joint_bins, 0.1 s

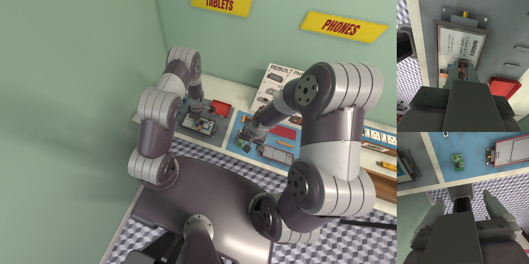R joints -19 20 27 119 0 14 20, 338 -91 165, 0 0 -100, 0 -100 0, 94. L joints 2 48 28 90 0 14 87, 443 206 46, 0 0 -100, 100 -1 0, 22. Torso joints 813. Camera 1 23 845, 41 16 -90, 36 -93 0

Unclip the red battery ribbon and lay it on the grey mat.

128 128 128 128 128 128 128 255 128 128 128 128 128 129 128 1 128
